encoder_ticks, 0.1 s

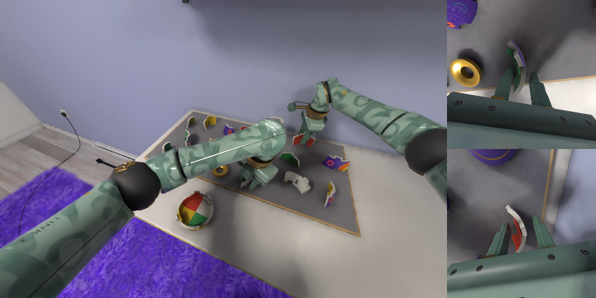R joints 90 42 -77 57 -134 99 -92, 657 -394 42, 13 -3 -99, 96 -24 14, 40. L joints 81 -13 -76 72 104 -131 -108, 470 -120 35, 11 8 -99, -81 -57 -14, 30. Torso joints 241. Base. Camera 191 -9 463, 71 -8 -70, -11 -99 0
3075,2527,1168,2698,525,3171,1007,40,2969,1894,1178,2871,3235,563,820,30,241,0,0,2048

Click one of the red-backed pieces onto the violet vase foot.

3071,2525,1169,2697,525,3166,1008,40,2964,1895,1178,2870,3225,568,814,30,241,0,0,2048
